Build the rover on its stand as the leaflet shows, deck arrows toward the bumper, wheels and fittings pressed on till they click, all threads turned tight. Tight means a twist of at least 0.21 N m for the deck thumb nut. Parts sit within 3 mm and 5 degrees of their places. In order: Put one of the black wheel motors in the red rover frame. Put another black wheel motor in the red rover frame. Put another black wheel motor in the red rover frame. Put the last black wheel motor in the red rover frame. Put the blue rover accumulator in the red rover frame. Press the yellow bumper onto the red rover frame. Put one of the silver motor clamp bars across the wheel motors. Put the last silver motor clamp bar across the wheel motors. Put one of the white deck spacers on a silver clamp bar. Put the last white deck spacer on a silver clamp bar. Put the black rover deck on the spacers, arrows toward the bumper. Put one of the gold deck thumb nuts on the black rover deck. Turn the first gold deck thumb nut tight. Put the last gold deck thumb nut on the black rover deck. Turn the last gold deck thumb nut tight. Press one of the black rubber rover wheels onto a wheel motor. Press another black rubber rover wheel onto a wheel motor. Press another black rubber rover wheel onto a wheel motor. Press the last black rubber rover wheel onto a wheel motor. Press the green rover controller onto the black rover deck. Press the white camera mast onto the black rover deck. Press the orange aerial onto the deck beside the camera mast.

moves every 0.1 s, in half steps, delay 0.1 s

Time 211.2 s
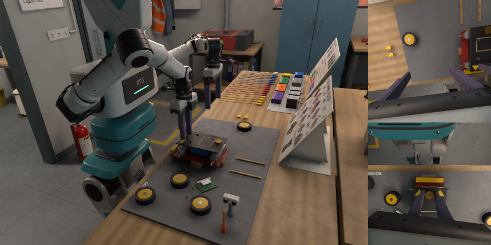C528 R497640486500600500537500593034e468538426 L530625535500600500457500410128e513569607

R500500500500398500500
R500500500500398500500
R500502500500398500500
R500500500500398500500
R500500500500398500500
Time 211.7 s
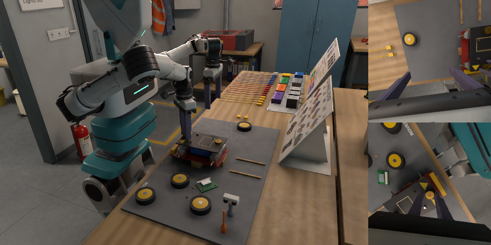C528 R497640486500600500444500583034e472547420 L530625535500600500457500410128e513569607

R500500500500398500500e507524488
R498500501500396500500
R500500500500396500500
R500502500501398502500
R500500500501398502500
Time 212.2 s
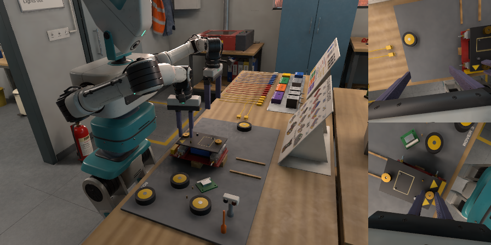C528 R497640486500600500400500500034e474555416 L530625535500600500457500410128e513569607

R500500500500398500500e505520493
R500500500500396500500
R500500500500396500500
R500500500500398500500
R500502500500398500500e503514496
